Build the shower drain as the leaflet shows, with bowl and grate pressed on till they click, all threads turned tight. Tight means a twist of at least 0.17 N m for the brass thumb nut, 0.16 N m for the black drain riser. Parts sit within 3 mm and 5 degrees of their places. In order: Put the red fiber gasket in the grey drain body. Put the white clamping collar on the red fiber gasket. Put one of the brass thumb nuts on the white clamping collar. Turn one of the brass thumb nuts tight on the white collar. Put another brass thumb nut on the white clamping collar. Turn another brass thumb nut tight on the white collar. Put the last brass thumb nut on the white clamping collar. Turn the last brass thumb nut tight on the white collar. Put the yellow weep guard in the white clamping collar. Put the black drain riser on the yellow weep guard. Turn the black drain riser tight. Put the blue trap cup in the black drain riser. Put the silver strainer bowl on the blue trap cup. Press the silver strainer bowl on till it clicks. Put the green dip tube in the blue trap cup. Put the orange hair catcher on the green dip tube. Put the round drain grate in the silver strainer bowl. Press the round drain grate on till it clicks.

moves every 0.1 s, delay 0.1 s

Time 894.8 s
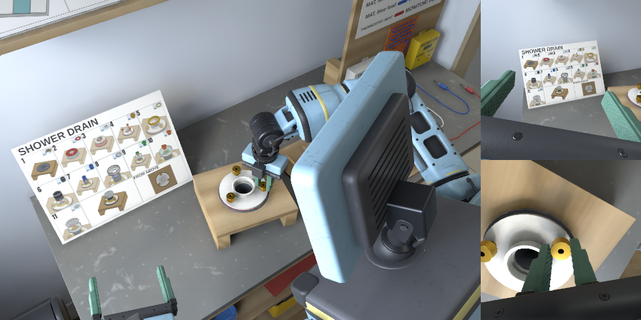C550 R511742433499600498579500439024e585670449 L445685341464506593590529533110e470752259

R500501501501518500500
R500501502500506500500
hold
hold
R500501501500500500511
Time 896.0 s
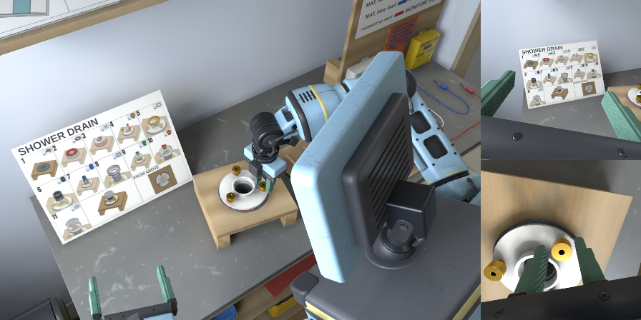C550 R511742433499600498568499427035e585669449 L445685341464506593590529533110e470752259

R500500500500464500500
R500500500500453500500
R499500500500447500500
R500501500500445500500
R500500500500445500500
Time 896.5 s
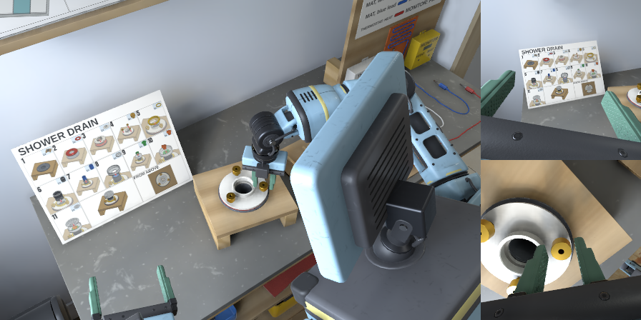C550 R511742433499600498599500489035e585673451 L445685341464506593590529533110e470752259

R500500500500445500500e499506502
R500500500500445500500
R500500499500445500500
R500501499500446500500
R500501500500446500500
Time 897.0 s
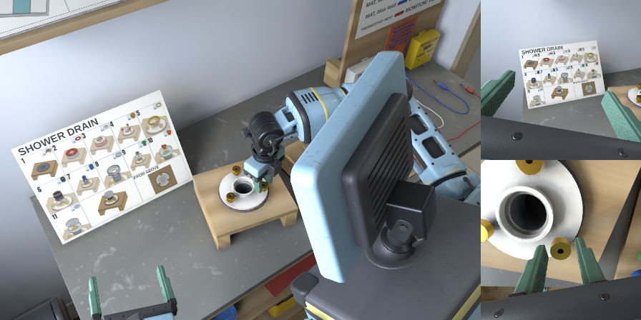C550 R511741433500600499551502586035e585679453 L445685341464506593590529533110e470752259

R500500500500445500500
R500500500500445500500e499505501
R500500500500445500500
R500500500500445500500
R500500500500445500500
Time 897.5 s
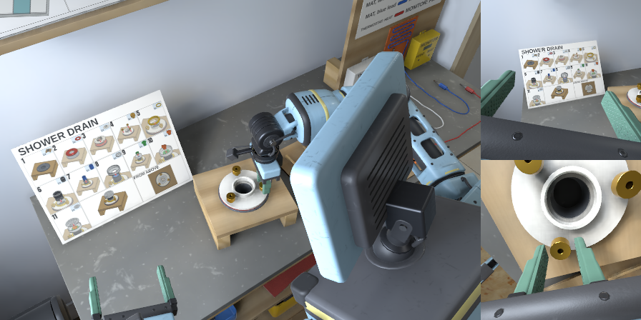C550 R511742433499600499461501592035e585682454 L445685341464506593590529533110e470752259

R500500500500445499500
R500500500500446499500e499502500
R499500500499446500500
R500500500500445500500
R500501500500445500500
